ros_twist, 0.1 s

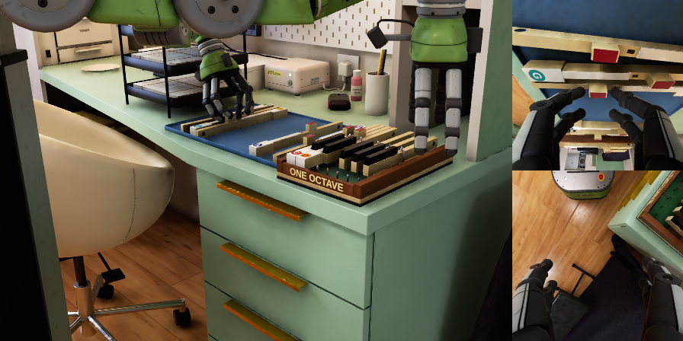R 553 94 176, 0 0 -100, 0 100 0, 126, tips 18 -74 147, 18 74 147, -18 74 147, -18 -74 147. L 150 621 49, 36 -28 -89, 61 80 0, 36, tips 19 26 147, 18 -26 147, -18 -26 146, -18 26 146. Base. Camera 472 -701 407, -19 92 -35, 98 19 -3

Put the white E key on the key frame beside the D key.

right_twist: {linear: {x: 0.000, y: 0.000, z: 0.000}, angular: {x: 0.00, y: 0.00, z: 0.00}}
right_gripper: {position: 0.126}
right_thumb: {thumb_x: 0.000, thumb_y: 0.000, thumb_z: 0.000}
right_index: {index_x: 0.000, index_y: 0.000, index_z: 0.000}
right_middle: {middle_x: 0.000, middle_y: 0.000, middle_z: 0.000}
right_ring: {ring_x: 0.000, ring_y: 0.000, ring_z: 0.000}
left_twist: {linear: {x: 0.000, y: 0.000, z: 0.000}, angular: {x: 0.00, y: 0.00, z: 0.00}}
left_gripper: {position: 0.022}
left_thumb: {thumb_x: 0.000, thumb_y: 0.000, thumb_z: 0.000}
left_index: {index_x: 0.000, index_y: 0.000, index_z: 0.000}
left_middle: {middle_x: 0.000, middle_y: 0.000, middle_z: 0.000}
left_ring: {ring_x: 0.000, ring_y: 0.000, ring_z: 0.000}
cmd_vel: {linear: {x: 0.000, y: 0.000}, angular: {z: 0.00}}
